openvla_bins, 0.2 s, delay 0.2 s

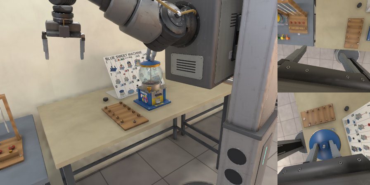R 64 -194 1056, -22 96 18, -55 -28 79, 37. L -276 -137 695, -12 88 45, 92 -7 39, 110. Base. Camera 497, -7 -92 -37

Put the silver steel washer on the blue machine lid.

133 107 126 135 142 132 86 143 141 155 125 141 128 154 128 128 128
